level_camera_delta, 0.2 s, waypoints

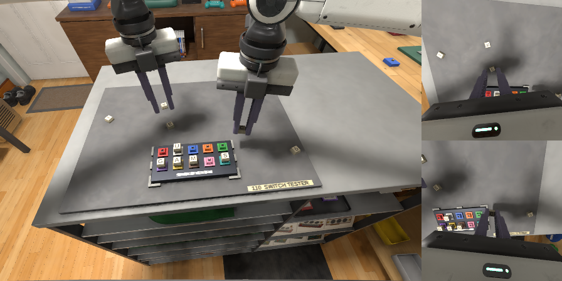R 73 332 298, -3 100 0, 99 3 -12, 17. L -120 326 370, 6 100 1, 95 -6 30, 26. Base. Head 0 52. Camera 412, 0 79 62, 100 0 0

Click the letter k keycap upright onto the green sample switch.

R447495483501483503483 L485506548499493505500 B500500500
